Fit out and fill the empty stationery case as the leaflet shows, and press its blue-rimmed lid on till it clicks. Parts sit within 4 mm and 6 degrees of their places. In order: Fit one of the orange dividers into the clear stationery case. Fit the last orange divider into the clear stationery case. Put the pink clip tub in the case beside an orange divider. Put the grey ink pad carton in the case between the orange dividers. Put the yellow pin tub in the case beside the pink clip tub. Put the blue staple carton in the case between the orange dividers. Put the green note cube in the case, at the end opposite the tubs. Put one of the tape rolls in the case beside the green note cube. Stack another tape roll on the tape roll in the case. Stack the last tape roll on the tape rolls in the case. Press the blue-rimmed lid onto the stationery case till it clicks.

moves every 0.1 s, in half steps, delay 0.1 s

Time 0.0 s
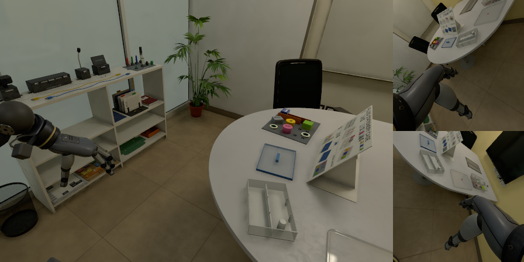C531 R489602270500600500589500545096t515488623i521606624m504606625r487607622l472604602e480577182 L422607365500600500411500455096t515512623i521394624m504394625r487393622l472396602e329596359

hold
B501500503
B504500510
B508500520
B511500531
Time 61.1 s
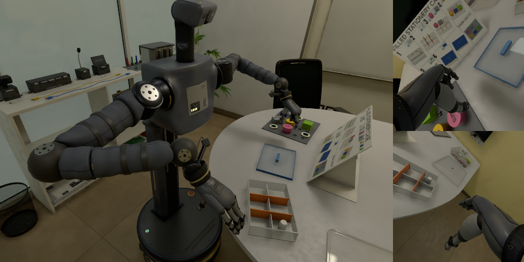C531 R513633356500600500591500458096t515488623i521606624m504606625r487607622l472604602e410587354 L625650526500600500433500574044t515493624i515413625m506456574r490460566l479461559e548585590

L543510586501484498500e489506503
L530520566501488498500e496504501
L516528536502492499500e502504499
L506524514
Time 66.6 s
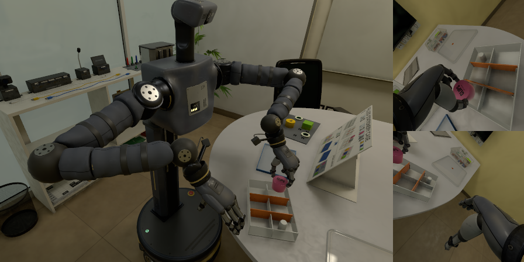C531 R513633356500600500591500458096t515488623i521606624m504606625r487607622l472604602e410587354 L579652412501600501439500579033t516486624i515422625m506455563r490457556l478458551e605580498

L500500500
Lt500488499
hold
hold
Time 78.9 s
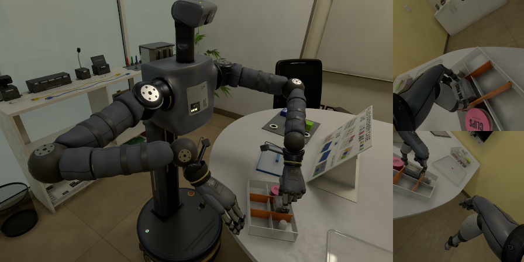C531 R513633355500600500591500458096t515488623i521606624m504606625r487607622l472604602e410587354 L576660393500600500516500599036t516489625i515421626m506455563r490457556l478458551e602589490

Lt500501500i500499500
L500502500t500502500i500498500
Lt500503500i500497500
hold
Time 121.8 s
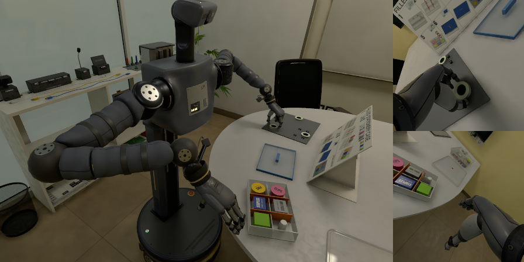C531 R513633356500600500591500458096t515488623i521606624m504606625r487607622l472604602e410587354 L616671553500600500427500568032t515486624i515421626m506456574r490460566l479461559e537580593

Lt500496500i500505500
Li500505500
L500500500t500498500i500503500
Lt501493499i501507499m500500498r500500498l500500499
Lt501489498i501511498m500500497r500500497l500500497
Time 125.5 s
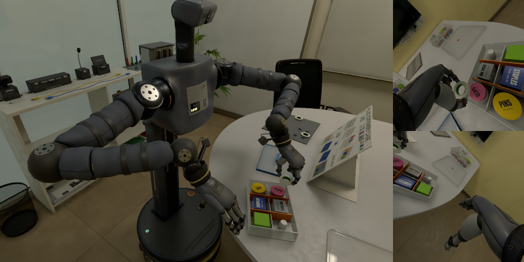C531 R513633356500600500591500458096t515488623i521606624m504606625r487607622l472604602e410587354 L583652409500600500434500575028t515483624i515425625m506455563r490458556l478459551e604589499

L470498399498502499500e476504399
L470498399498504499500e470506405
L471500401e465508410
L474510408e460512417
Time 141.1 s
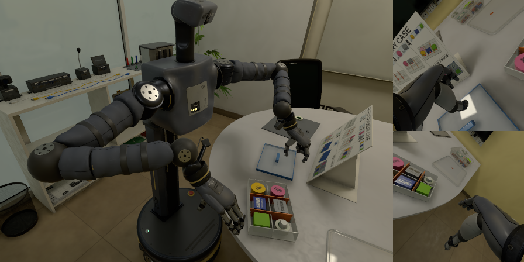C531 R513633355500600500591500458096t515488623i521606624m504606625r487607622l472604602e410587354 L607652452500600500416500554038t515490624i515417626m506456574r490460566l478461559e600584541

L543500599500488500500
L543500599502490501500
L544500597502490501500
L544500597500488500500
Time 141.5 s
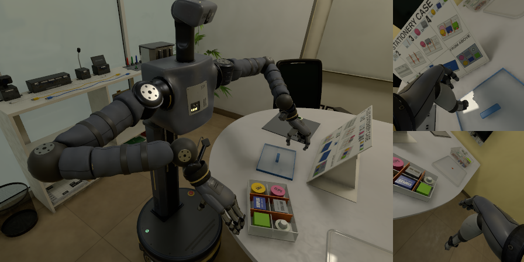C531 R513633356500600500591500458096t515488623i521606624m504606625r487607622l472604602e410587354 L619652476500600500411500546038t515490624i515417626m506456574r490460566l478461559e586581565

L543500599500488500500
L543500599500488500500
L543500599500488500500
L543500599500490500500e448492541
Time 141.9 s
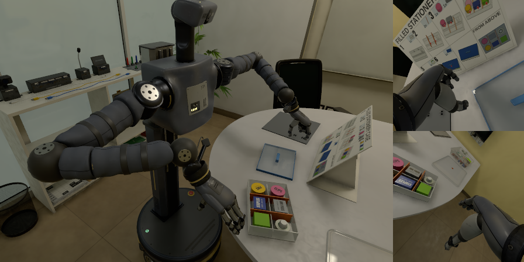C531 R513633356500600500591500458096t515488623i521606624m504606625r487607622l472604602e410587354 L627652495500600500408500539038t515490624i515417626m506456574r490460566l478461559e576579575

L543500599500490500500e452496534
L543500599500488500500e458498527
L545500599501488498500
L543500599501488498500
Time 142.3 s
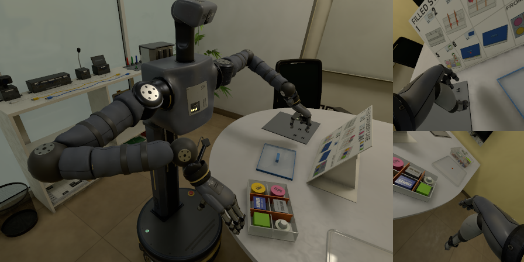C531 R513633356500600500591500458096t515488623i521606624m504606625r487607622l472604602e410587354 L639652520500600500405500530038t515490624i515417626m506456574r490460566l478461559e564577584

L543500599500488500500
L543500599500490500500
L544498597500490500500e490500505
L543500599502488501500e495506503
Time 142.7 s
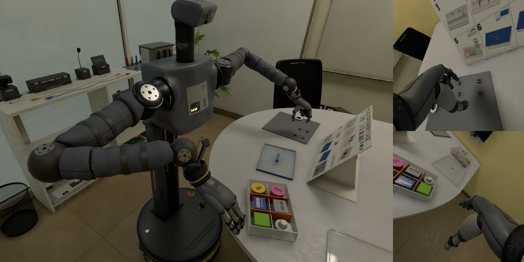C531 R513633356500600500591500458096t515488623i521606624m504606625r487607622l472604602e410587354 L648652542500600499402500522038t515490624i515417626m506456574r490460566l478461559e560575586

L543500599502488501500
L543500599500488500500
L545500599501488498500
L544502597501490498500
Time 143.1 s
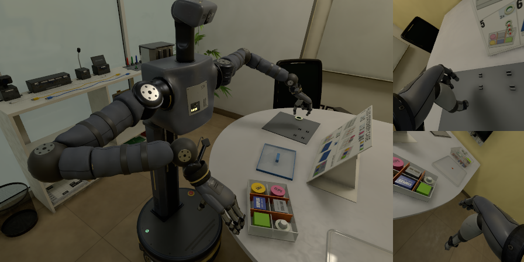C531 R513633356500600500591500458096t515488623i521606624m504606625r487607622l472604602e410587354 L658652564500600500401500513038t515490624i515417626m506456574r490460566l478461559e562576585

L541506592500490500500
L535524578500490500500
L526544558502492499500
L515548534502496499500
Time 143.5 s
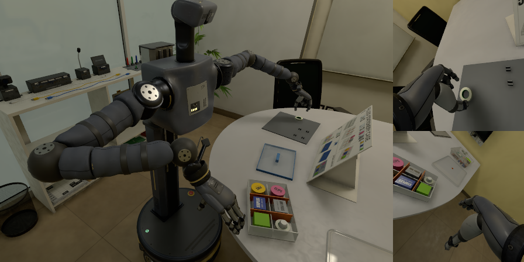C531 R513633356500600500591500458096t515488623i521606624m504606625r487607622l472604602e410587354 L666657581500600499400500506038t515490624i515417626m506456574r490460566l478461559e569579581

L505540512
L501522502
hold
hold
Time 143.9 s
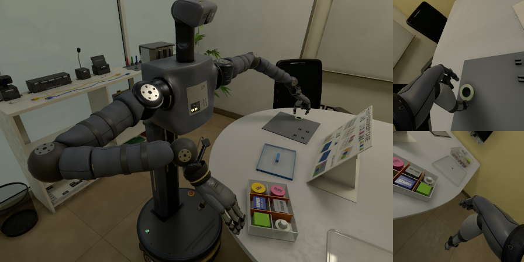C531 R513633356500600500591500458096t515488623i521606624m504606625r487607622l472604602e410587354 L667663583500600500400500506038t515490624i515417626m506456574r490460566l478461559e572580578

hold
hold
L498512499
L498524499500498500500
L500530500
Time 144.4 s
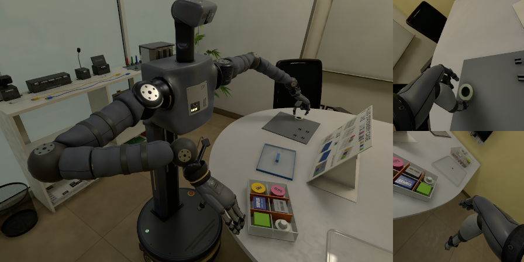C531 R513633356500600500591500458096t515488623i521606624m504606625r487607622l472604602e410587354 L667665582500600500400500505038t515490624i515417626m506456574r490460566l478461559e573580578

L500530500t500495500i500504500
L500522500
L500514500t500495500i500504500
L500508500t500496500i500505500
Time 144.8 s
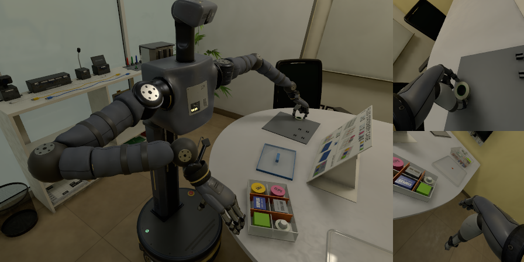C531 R513633356500600500591500458096t515488623i521606624m504606625r487607622l472604602e410587354 L667670582500600500400500505032t515485624i515421626m506456574r490460566l478461559e576581575

L498506499t500496500i500505500
Li500506500
Li500503499
L500500500t501493499i501507499m500500498r500500498l501499498
Lt501488498i501511498m500500497r500500497
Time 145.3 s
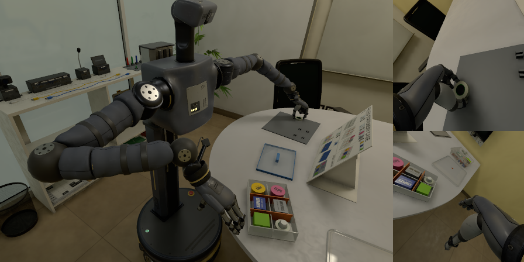C531 R513633356500600500591500458096t515488623i521606624m504606625r487607622l472604602e410587354 L667671582500600500400500505029t515484624i515424625m506456574r490460566l478461559e576581575

L500496500m500500497r500500497l501499497
L500480500t501488498i501512498m500500497r500500497
L500460500m500500497r500500497l500500498
L497440495i502513498m500500497r500500497l500500498
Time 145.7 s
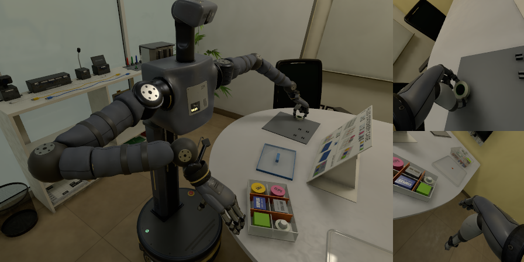C531 R513633356500600500591500458096t515488623i521606624m504606625r487607622l472604602e410587354 L667667582500600500400500505027t515482624i515424625m506456570r490460561l479460556e574580577

L493430488500502500500
L483434466500506500500m500500497r500499497l500499498
L472448439500508500500
L464470418500510500500m500500497r500499498l500499498
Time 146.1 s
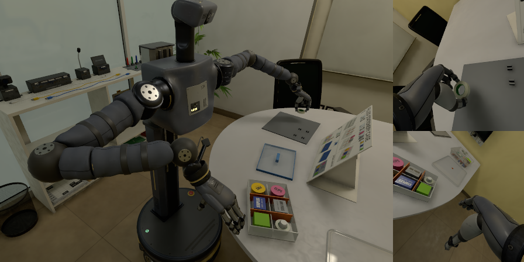C531 R513633356500600500591500458096t515488623i521606624m504606625r487607622l472604602e410587354 L663653575500600500400500508027t515482624i515425625m506456566r490459558l478459553e565577583

L460490404500512500500
L456500399499512502500m500500497r499499498l500499498
L456502399498512501500
L456500399498512501500
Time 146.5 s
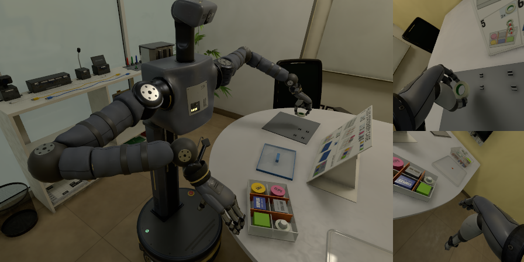C531 R513633356500600500591500458096t515488623i521606624m504606625r487607622l472604602e410587354 L654652553500600500401500517027t515482624i516425625m506456563r490458556l478458551e561573585

L456500399500512500500
L455500401500510500500
L456500399498510501500
L456500399499512502500e517514493
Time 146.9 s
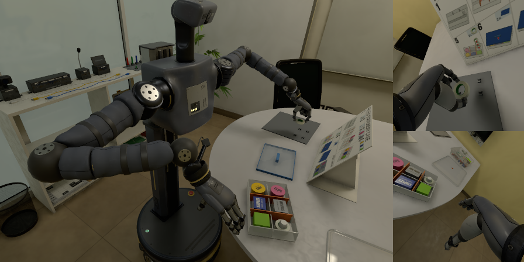C531 R513633356500600500591500458096t515488623i521606624m504606625r487607622l472604602e410587354 L643652531500600500403500525027t515482624i516425625m506456563r490458556l478458551e562573585

L457502399500512500500
L457500399500512500500
L455500401499512502500
L455500401499512502500
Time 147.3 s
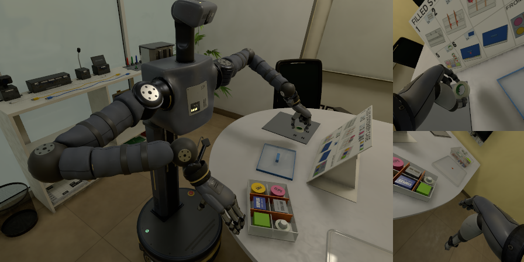C531 R513633356500600500591500458096t515488623i521606624m504606625r487607622l472604602e410587354 L633652509500600500406500534027t515482624i516425625m506456563r490458556l478458551e569576581

L456500399500512500500
L456500399498512499500
L457500399498510501500
L457500401499510502500
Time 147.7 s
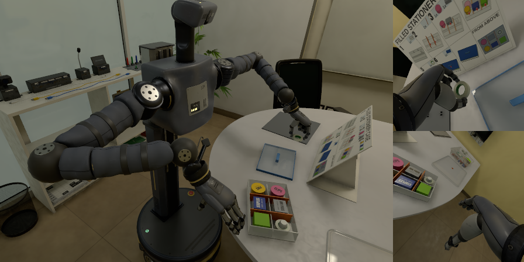C531 R513633356500600500591500458096t515488623i521606624m504606625r487607622l472604602e410587354 L623652487500600499409500542027t515482624i516425625m506456563r490458556l478458551e580580572

L455500401500512500500
L456500399500512500500e563514425
L456500399500512500500e560512420
L457498399500512500500
